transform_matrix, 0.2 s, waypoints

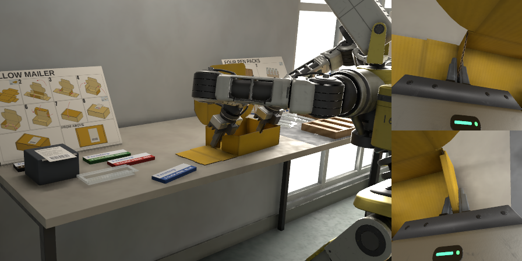R 527 -96 22, 40 2 -92, 7 -100 0, 10. L 527 135 24, 47 2 -88, 5 -100 0, 2. Base. Camera -579 1168 474, 74 -63 -26, -64 -77 4
right matrix: 0.913 0.070 0.402 0.527 0.066 -0.998 0.025 -0.096 0.403 0.004 -0.915 0.022; gripper: 0.010
left matrix: 0.882 0.048 0.469 0.527 0.044 -0.999 0.020 0.135 0.470 0.003 -0.883 0.024; gripper: 0.002
base: 0.000 0.000 0.000

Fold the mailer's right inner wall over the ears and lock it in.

right matrix: 0.908 0.071 0.413 0.527 0.066 -0.997 0.029 -0.096 0.414 0.001 -0.910 0.003; gripper: 0.008
left matrix: 0.887 0.048 0.459 0.526 0.043 -0.999 0.020 0.136 0.459 0.002 -0.888 0.016; gripper: 0.000
